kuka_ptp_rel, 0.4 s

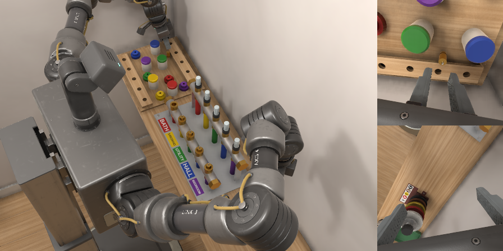R joints 154 43 -131 122 -75 41 -153, 405 -334 387, 0 0 -100, 76 65 0, 110. L joints 99 63 -117 82 -60 6 97, 548 540 91, 20 -6 -98, 23 97 -1, 27. Torso joints 736. Base. Camera -54 -722 1422, 28 51 -81, 87 -50 -1

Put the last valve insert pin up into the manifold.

R: PTP_REL {A1 -0.04, A2 -0.13, A3 0.07, A4 -0.02, A5 0.04, A6 0.04, A7 0.12}
L: PTP_REL {A1 -1.21, A2 -0.43, A3 -0.09, A4 -1.23, A5 0.96, A6 -0.02, A7 -0.37}
